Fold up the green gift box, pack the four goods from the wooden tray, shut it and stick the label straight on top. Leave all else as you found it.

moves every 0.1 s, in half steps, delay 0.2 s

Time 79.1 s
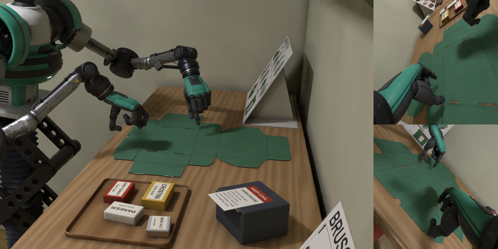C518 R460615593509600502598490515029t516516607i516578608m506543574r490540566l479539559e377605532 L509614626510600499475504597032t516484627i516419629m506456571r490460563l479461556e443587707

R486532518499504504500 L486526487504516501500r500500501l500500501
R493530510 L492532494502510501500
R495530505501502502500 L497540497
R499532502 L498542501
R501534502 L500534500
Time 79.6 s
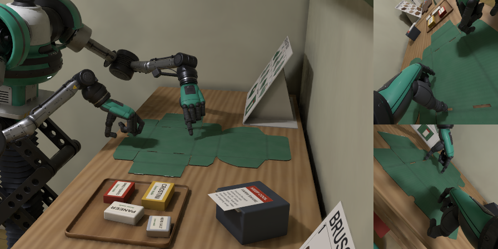C518 R456623598507600501599493512029t516516607i516578607m506543575r490540567l479539560e374608536 L505621622509600501489500599060t515504625i515402626m506456574r490460566l478461559e443588704

R502526499 L499526502502500499500
R506514498
R522504496
R533502493 L502524501t502499500i502501500
R529502494
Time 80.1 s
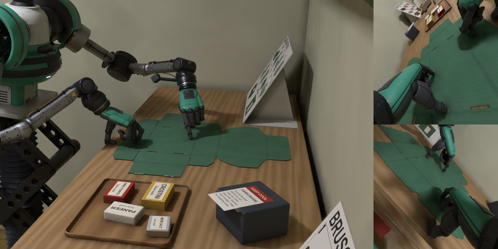C518 R456629598507600501599493511030t516516607i516578607m506543575r490540567l479539560e372608536 L505624622510600499489502599061t514505624i514402625m506456574r490460566l478461559e442589703

hold
Lt503498501i503501500
Rt498502499
Rt498503499 Li503502501
R508500498 Li503502501
R504494501
R502486501t498503499 Lt503497501
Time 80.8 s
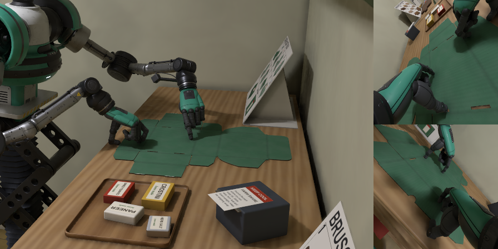C518 R459629598507600501599493511031t517514607i516578607m506543575r490540567l479539560e374608537 L506624622510599500489502599062t514505624i514401624m506456574r490460566l478461559e442589703

R504478501 Li503503501
R508474500t499503499
R512470499t500501499
R516468498t501499500 Li503503502
R522462496
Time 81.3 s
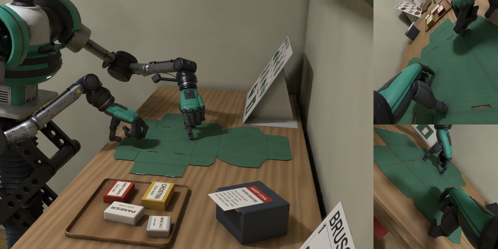C518 R460625598507600501599493511028t515517607i516578607m506543575r490540567l479539560e376608537 L506624622510600500489502599062t515505624i515401625m506456574r490460566l478461559e442589703

R530460496
R538460494 Lt501497501i502502501
R545466492 Lt500494501i500505501m500500499r500500499l501500499
R552472492 Lt500489502i500510502m500500497r500500497l501500497
R557480490 Lt501482502i501517502
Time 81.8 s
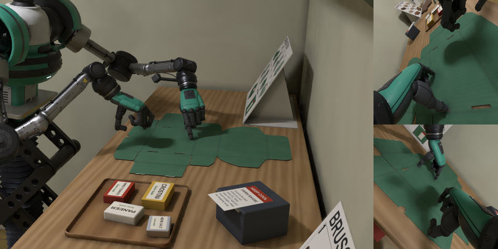C518 R465616597507600501599493511029t516517607i516578607m506543575r490540567l479539560e384608539 L506624622510600500488502599061t515505625i515402626m506456574r490460566l478461559e442589703

R563488489 Lt501479502i502520502m500500497r500500497l501500497
R567500488 Lt501480502i502519502m500500497r500500497l500500498
R566512490 Lt502482502i502517502m500500497l500500498
R559528488 Lt501484502i501515502m500500497r500500497l500500498
R549544489 Lt501486502i501513502m500500497l500499498
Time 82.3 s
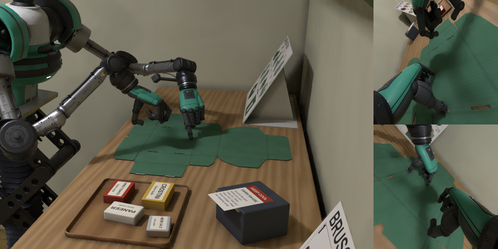C518 R479611595507600501599493512029t516517607i516578607m506543575r490540567l479539560e395606543 L505624622510600499489502599058t514503625i514404626m506456570r490460562l479461556e442589703

R540552489 Lt501487502i501512502m500500497r500499497l500499498
R535548490 Lt502488501i502511502m500500497l500499498
R528534494 Lt502487501i502512502m500500497
R516520498 Lt502485501i502514502m500499498r499499498l500499499
R496498501 Ll500499499
